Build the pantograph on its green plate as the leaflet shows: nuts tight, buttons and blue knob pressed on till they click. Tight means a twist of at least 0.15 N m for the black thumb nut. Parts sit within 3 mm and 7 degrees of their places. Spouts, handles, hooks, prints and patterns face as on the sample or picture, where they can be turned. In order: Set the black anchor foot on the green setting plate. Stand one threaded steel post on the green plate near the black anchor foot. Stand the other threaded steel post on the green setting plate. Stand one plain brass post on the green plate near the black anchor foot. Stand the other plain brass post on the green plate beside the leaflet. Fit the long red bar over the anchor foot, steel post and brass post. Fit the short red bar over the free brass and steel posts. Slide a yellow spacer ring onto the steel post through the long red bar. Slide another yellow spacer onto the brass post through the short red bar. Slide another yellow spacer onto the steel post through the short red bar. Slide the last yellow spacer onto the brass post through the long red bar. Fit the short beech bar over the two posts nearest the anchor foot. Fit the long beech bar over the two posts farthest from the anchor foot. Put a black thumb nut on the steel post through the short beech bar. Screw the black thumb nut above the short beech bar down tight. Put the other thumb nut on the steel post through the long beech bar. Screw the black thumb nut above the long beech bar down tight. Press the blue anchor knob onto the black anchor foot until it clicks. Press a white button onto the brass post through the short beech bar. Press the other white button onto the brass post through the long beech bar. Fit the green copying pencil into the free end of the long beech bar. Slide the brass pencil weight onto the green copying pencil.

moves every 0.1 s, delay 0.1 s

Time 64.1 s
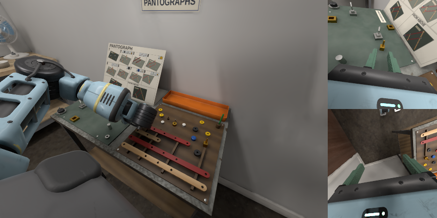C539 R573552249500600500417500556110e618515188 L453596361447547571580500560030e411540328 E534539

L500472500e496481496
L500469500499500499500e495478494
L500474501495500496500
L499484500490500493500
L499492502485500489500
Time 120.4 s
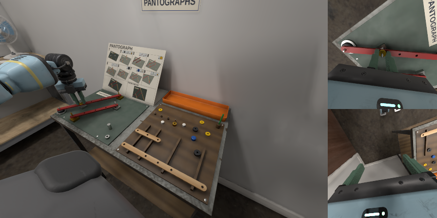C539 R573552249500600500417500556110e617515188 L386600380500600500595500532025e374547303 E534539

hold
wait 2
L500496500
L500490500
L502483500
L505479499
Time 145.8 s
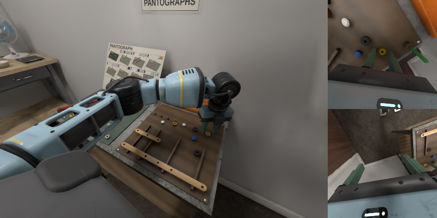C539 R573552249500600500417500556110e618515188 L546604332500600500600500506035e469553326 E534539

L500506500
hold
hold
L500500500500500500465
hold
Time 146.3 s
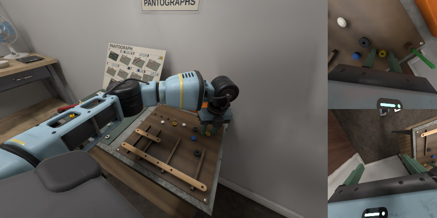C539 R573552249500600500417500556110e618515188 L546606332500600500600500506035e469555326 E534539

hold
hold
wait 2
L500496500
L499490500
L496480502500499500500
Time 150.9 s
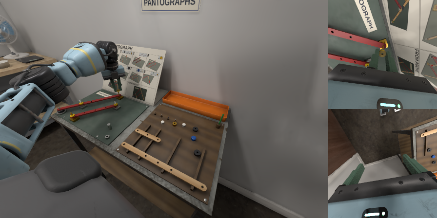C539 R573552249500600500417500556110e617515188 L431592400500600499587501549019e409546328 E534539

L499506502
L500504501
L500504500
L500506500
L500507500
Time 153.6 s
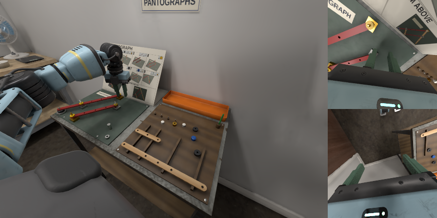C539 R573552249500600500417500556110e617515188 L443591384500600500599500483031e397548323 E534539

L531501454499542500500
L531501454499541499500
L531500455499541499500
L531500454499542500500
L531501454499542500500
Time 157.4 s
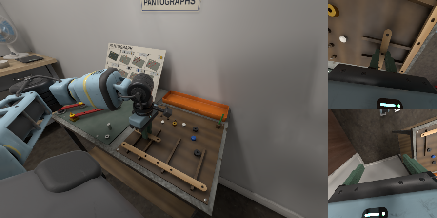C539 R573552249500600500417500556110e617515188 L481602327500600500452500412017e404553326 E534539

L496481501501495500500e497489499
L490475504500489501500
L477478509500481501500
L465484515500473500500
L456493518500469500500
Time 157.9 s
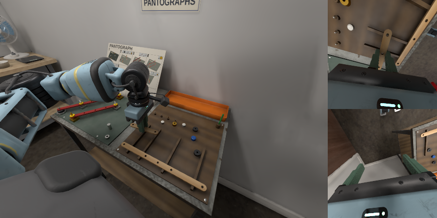C539 R573552249500600500417500556110e617515188 L476593330499600500468500405017e400548324 E534539

L451498520500468500500
L451500521500469500500
L450500522500469500500
L450500521500469501500
L450500521500469501500
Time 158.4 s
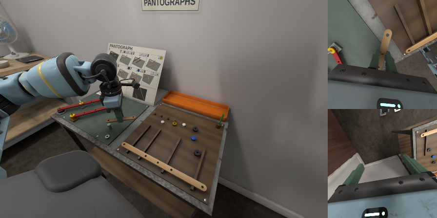C539 R573552249500600500417500556110e618515188 L450591340500600500526499403017e380547310 E534539

L451500521500469501500
L451500521500469500500
L450500521501468500500
L450500521501469501500
L450500521500469501500e491501488
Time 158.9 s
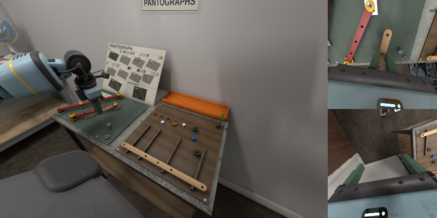C539 R573552249500600500417500556110e618515188 L423591352501600500576499435017e369545297 E534539

L452500521500469500500e493502491
L452500520500469501500e496501494
L455500519500470501500
L464501516500473501500
L473500512501478501500
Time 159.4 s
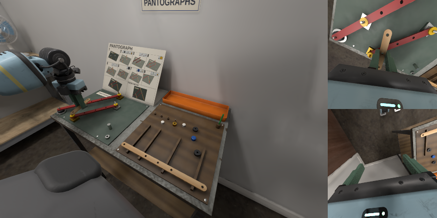C539 R573552249500600500417500556110e618515188 L396591363500600499599500488017e366545293 E534539

L483500507501487500500
L490500504500495500500
L495500503
L497500502
hold
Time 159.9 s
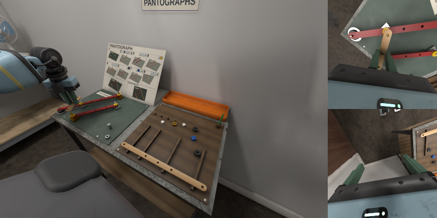C539 R573552249500600500417500556110e618515188 L387591367500600499599500511017e366545293 E534539

hold
hold
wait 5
L500501500500499500500
L500504500
L500505500
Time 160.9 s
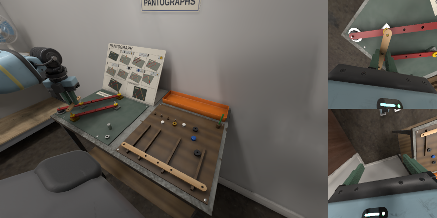C539 R573552249500600500417500556110e617515188 L387591367500600500599500511017e366545293 E534539

L500505500
L500504500
L500504500
L500504500
L500505500
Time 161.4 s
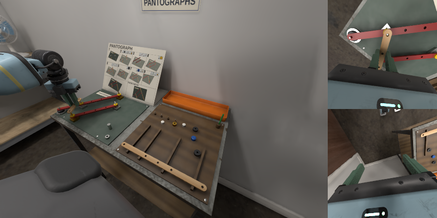C539 R573552249500600500417500556110e617515188 L387594367500600499599500511017e366545293 E534539

L500507500
L500509500
L500509500
L500507500
hold
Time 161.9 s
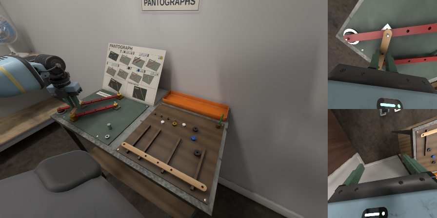C539 R573552249500600500417500556110e617515188 L387598367500600499599500511017e366545293 E534539

L500501500
hold
hold
L500500500500500500511
hold
hold
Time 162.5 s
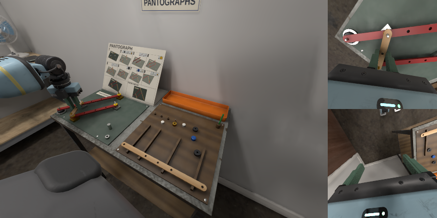C539 R573552249500600500417500556110e617515188 L387598367500600500599500511027e366545293 E534539

hold
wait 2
L500496500
L501491499
L505485497500504500500
L510483494500510500500
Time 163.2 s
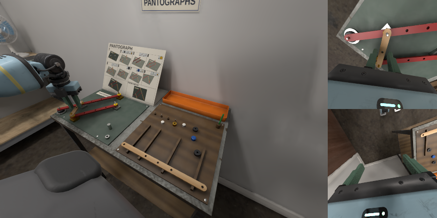C539 R573552249500600500417500556110e617515188 L387596367500600500599500510028e366545293 E534539

L521489486500517500500
L532496478500522500500
L540499474499525500500e496503495
L545500471499526500504
L547500470500525499500
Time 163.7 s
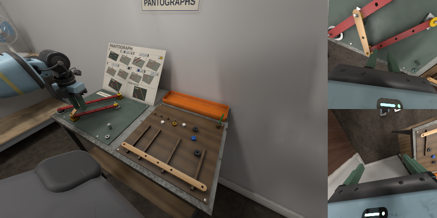C539 R573552249500600500417500556110e618515188 L403592357500600500596500473028e365545291 E534539

L546501470500525499500
L546500470499525500500
L546500470499525500500
L545500471499525499500
L545500471500525499500
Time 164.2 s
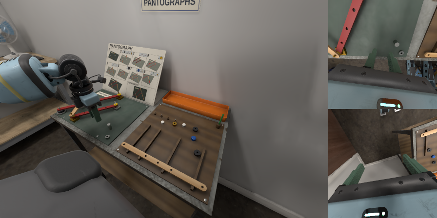C539 R573552249500600500417500556110e617515188 L428592340499600500573500432032e366545294 E534539

L546500470500525500500
L546500470499526500500
L545500471499525500500
L545501471500525499500e529502531
L545500471500525499500e534500531
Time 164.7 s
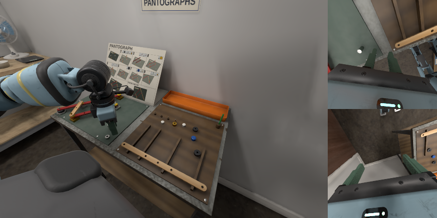C539 R573552249500600500417500556110e618515188 L453592324499600500533500406032e377547307 E534539

L545499471500525500500e541501533
L545500471499525500500e546500532
L545501471499525499500
L545501471500525499500
L543503472500525500500
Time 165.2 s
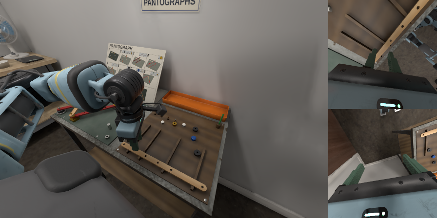C539 R573552249500600500417500556110e617515188 L478592308500600500486500401032e400547324 E534539

L537506476500524500500
L528508482499521499500
L516507490499513499500
L506504496500506500500
hold
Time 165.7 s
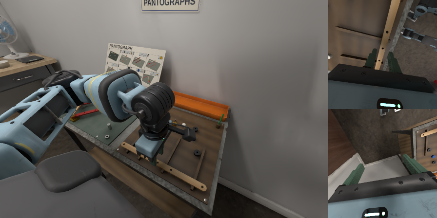C539 R573552249500600500417500556110e617515188 L493595298500600500453500412032e424550331 E534539

hold
hold
L500500500
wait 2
L500502500
L500505500
L500511500
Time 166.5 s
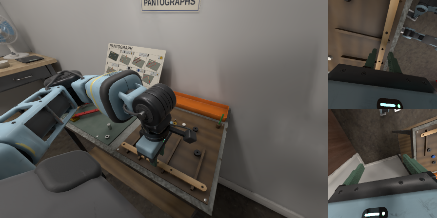C539 R573552249500600500417500556110e617515188 L493595298500600500452500412032e425550332 E534539

L501516500e498505500
L500515500
L500510500
L500505499
hold
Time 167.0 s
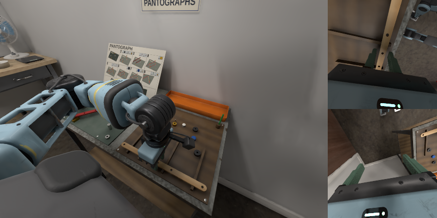C539 R573552249500600500417500556110e618515188 L493602298499600500452500412032e424553331 E534539

hold
L500500500500499500468
hold
hold
hold
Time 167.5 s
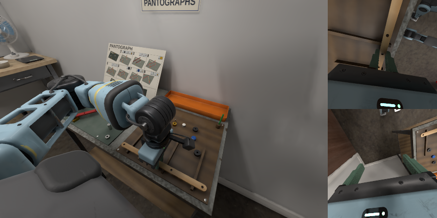C539 R573552249500600500417500556110e618515188 L494602298500600500452500412018e424553331 E534539

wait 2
L500496500
L499491501500501500500
L497481504500503500500
L493474508500506500500
L484477518500510500500
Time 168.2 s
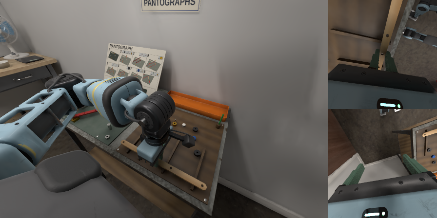C539 R573552249500600500417500556110e617515188 L493598299500600500451500413017e424551331 E534539

L475485529500514500500
L469493536499515500500
L465498539499516500500
L464500540500516500500
L464500541501516500500e461496480
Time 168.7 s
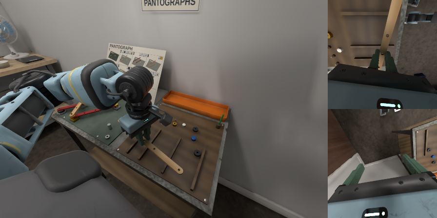C539 R573552249500600500417500556110e618515188 L479591314500600499431499428017e404549326 E534539

L465500540501516500500e465497480
L465500540500516500500e470498481
L464500541500516500500
L465500541500516500500
L465500541501517500500
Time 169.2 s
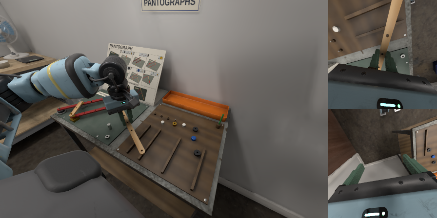C539 R573552249500600500417500556110e618515188 L459591336500600500413500451017e386547315 E534539

L465500540501517500500
L466500539500516500500
L469500536500516500500
L476500528501514500500
L483500519501510500500
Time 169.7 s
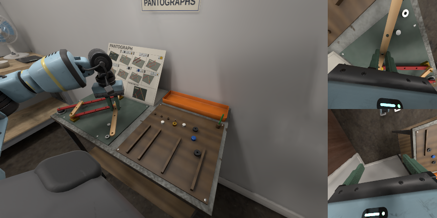C539 R573552249500600500417500556110e618515188 L441591358500600499402500480017e381548311 E534539

L490500512
L494500507500502501500
L497500504
L498500502
L499500501
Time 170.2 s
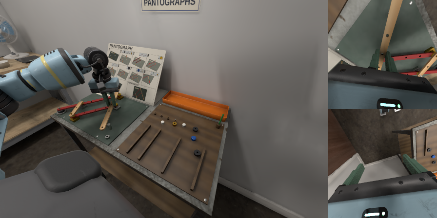C539 R573552249500600500417500556110e617515188 L435591364500600500401499489017e381548311 E534539

hold
hold
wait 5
L501501500501500499500
L501503500
L500505500501499500500
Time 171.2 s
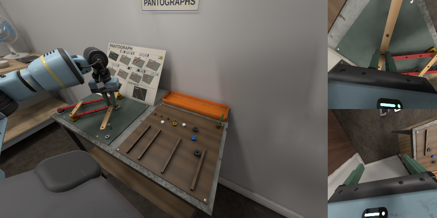C539 R573552249500600500417500556110e617515188 L435591365500600501401500489017e381548310 E534539

L500505500
L500504500
L500504500
L500504500
L500505500
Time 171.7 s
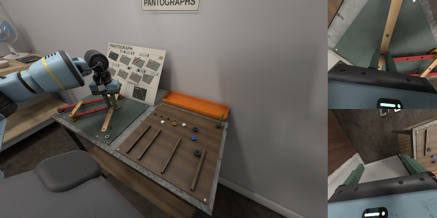C539 R573552249500600500417500556110e617515188 L435594365500600501401500489017e380548310 E534539

L500507500
L500509500
L500509500
L500507500
hold
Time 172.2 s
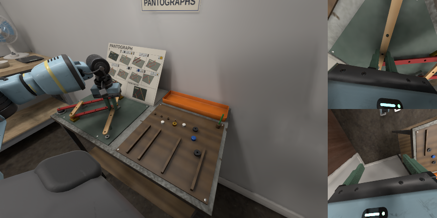C539 R573552249500600500417500556110e618515188 L435598365500600501401500489017e380549310 E534539

hold
hold
L500500500500500500511
hold
hold
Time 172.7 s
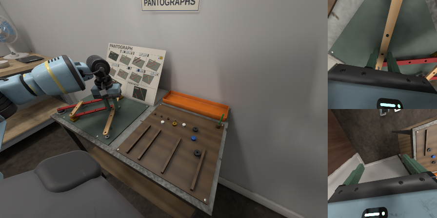C539 R573552249500600500417500556110e617515188 L435598365500600501401500489028e380549310 E534539

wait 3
L500496500
L501491500
L506485499500498500500
L512483497500496500500
L525488493500494500500
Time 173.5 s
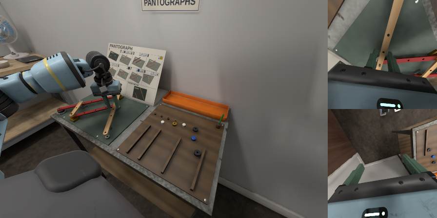C539 R573552249500600500417500556110e618515188 L437594364500600501401500487028e381548310 E534539

L537495489500492500500e517497515
L547500487500491500500
L551500486500491500510
L552501485500491500500
L551500485500491500500
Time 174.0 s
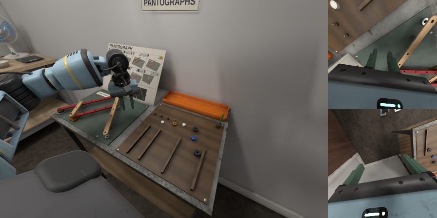C539 R573552249500600500417500556110e617515188 L459591358500600502404500472035e391548319 E534539

L551500485499491500500
L553500485499491500500
L553500486500491499500e543499516
L552500486500491499500e542498513
L552500486500490500500e545499511
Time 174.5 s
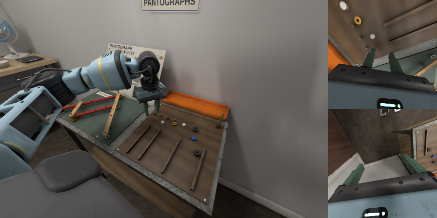C539 R573552249500600500417500556110e617515188 L488591350500600501410500456038e412549329 E534539

L552500485500491500500
L552500485500491500500
L552501486500491499500
L552504486500491499500
L549508486500491500500
